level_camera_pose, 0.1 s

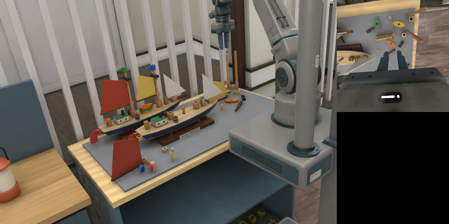R 222 412 1579, 0 100 0, 85 0 53, 22. Base. Camera 703, -6 42 91, 99 13 0
R555603645500600500585500553022 B500500500

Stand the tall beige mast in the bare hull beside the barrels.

R565603653500600500584500554022
